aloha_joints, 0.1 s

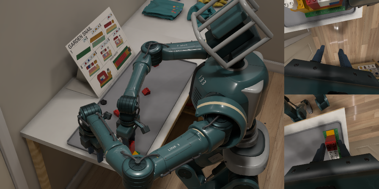R joints 85 -9 -95 81 -94 85 102, 372 135 86, 0 -1 -100, 20 98 -1, 41. L joints 94 55 -95 103 91 -88 -76, 461 266 141, 0 1 -100, -83 55 0, 46. Torso joints 355. Base. Camera 73 1073 1188, 19 -73 -65, -97 -25 -1
[1.633, 0.961, -1.655, 1.791, 1.592, -1.536, -1.328, 0.41, 1.488, -0.154, -1.665, 1.408, -1.636, 1.486, 1.772, 0.38, 0.355, 0.000, 0.000, 0.000]

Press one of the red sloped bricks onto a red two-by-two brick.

[1.632, 0.961, -1.656, 1.791, 1.592, -1.534, -1.328, 0.41, 1.490, -0.154, -1.663, 1.409, -1.634, 1.489, 1.772, 0.42, 0.355, 0.000, 0.000, 0.000]
